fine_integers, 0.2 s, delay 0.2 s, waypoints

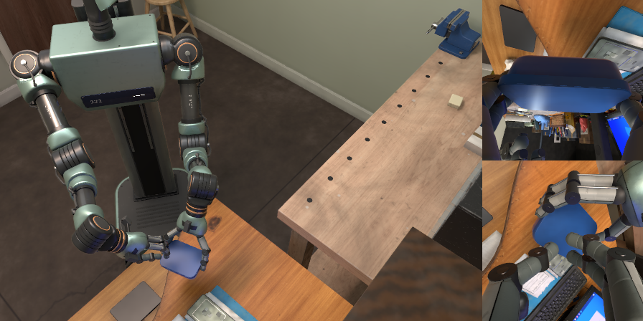R 642 68 216, -6 57 -82, -8 82 57, 8, tips 0 -13 146, 12 12 147, -12 12 147. L 633 128 153, 46 -36 -81, 61 79 0, 106, tips 0 64 146, 12 -59 147, -12 -60 146. Camera 1198 181 1292, -61 13 -78, 21 98 0
64151,6757,21594,1534,-29602,-9252,805,0,-1335,14595,1151,1179,14706,-1152,1179,14706,63297,12831,15270,8226,23989,-2659,10613,0,6395,14575,1152,-5881,14689,-1151,-5975,14650

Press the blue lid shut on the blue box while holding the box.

64187,9814,20994,1516,-29632,-9267,0,0,-637,14447,1152,554,14566,-1151,554,14566,63470,10748,15670,9051,23716,-3054,9179,0,5641,14715,1152,-5196,14790,-1152,-5186,14754
